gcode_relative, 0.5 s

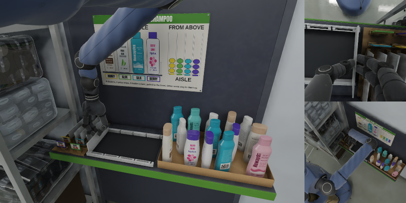R 714 40 70, -2 3 -100, 0 100 3, 0, tips 0 -10 175, 15 10 178, -15 10 177. Base. Camera 59 -416 605, 87 23 -45, 24 -97 -2

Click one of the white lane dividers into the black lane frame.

G91 G1 X-0.3 Y-1.2 Z-5.8 A0.0 B0.0 C0.0 S0.1
M100 (thumb) 0.0 -12.5 8.7
M100 (index) 0.0 9.5 5.4
M100 (middle) 0.0 10.1 5.5
